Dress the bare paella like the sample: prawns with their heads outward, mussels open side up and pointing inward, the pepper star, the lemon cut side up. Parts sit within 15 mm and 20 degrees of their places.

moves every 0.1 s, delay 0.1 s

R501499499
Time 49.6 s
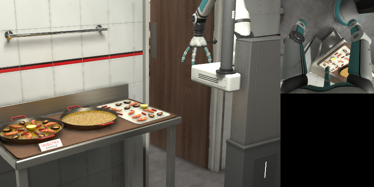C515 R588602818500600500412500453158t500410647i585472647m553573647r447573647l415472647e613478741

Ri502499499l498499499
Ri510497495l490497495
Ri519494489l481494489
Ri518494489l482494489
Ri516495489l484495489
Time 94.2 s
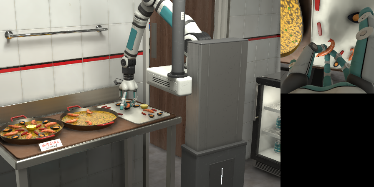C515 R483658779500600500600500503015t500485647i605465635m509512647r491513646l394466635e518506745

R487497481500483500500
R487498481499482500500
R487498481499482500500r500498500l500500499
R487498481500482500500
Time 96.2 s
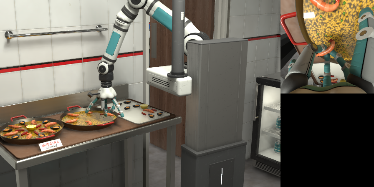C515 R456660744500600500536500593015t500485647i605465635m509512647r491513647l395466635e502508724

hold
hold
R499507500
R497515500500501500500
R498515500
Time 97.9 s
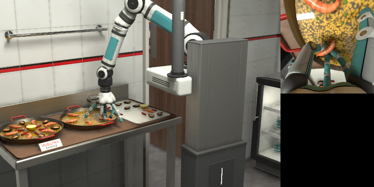C515 R454667744500600500538500593023t500480647i605465635m511515647r489516647l394466635e498514726

Rl495499496
Ri503499498
hold
R502495500i501500499
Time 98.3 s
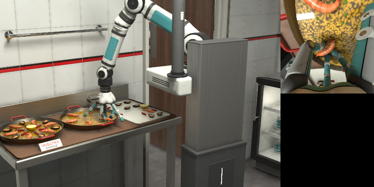C515 R454667745500600500538500593028t500478647i612463630m513517647r487518647l388464630e498514726

R503489501
R509482506500502500500
R516478512500503500500i502499498m501501500r499501500
R528482521500505500500t500498500m501502500r499502500
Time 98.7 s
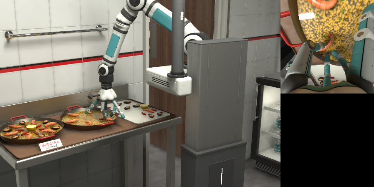C515 R457662747500600500539500592028t500478647i611464631m513517647r487518647l388464630e501511726

R538489530500508500500
R543494534500509500500i501500499
R543496534501509500500
R543498533501508499500
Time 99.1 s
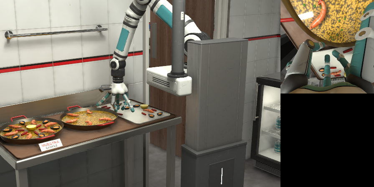C515 R473658760500600500550501587032t500476647i612463629m514519647r486519647l388464630e510504733

R543498533500508499500
R543499534500509500500
R544500534500509500500
R544501534501509500500i502499498
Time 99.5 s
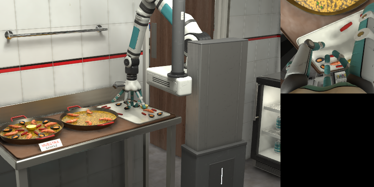C515 R491657775500600500561501580032t500476647i611464631m514519647r486519647l388464630e520502743

R542503533501508500500
R540505531500508499500
R536506528500508499500i501500499
R528505522501505500500
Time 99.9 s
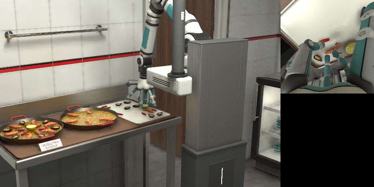C515 R509659789500600499570501571032t500476647i613463629m514519647r486519647l388464630e531503752

R520504515501503500500
R511502507
hold
Ri502499498
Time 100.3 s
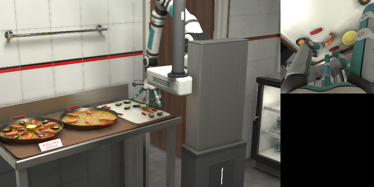C515 R516661795500600500573500568032t500476647i611464631m514519647r486519647l388464630e536505757

hold
R501500499500501500500
Ri501500499
R501499500
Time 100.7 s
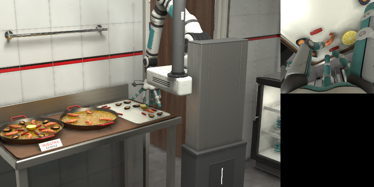C515 R516661795500600500574500568032t500476647i613463629m514519647r486519647l388464630e536505757

hold
R501501500
R500510499500499500500
R500518499
R501521500
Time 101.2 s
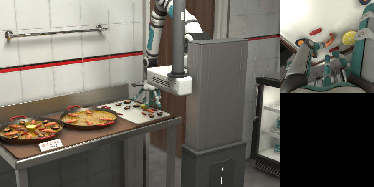C515 R516664795500600500573500568032t500476647i611464631m514519647r486519647l388464630e534509760

R501518500t500503500m499498500r501498500
R501513499t500506500m497495500r503495500
R501508498t500506500
Rt500506499m496495499r504495499
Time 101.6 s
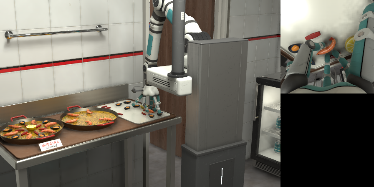C515 R516671795500600500573500568028t500478647i611464631m513518647r487518647l388464630e533513762

Rt500506500m496495500r504495500
R502501500t500506500r503495500
Rt500500499m500499500r503496500
Rt500503498i501500499m498498498r502498498
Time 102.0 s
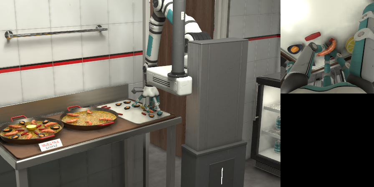C515 R516672795500600500573500568016t500484648i611464631m509513648r491512648l388464630e533514763

Ri499500500l503501503
R501500499i499500501r500500499l505501504
R501499499m500499499l505501504
R501497500i501500499m500498499r501498499
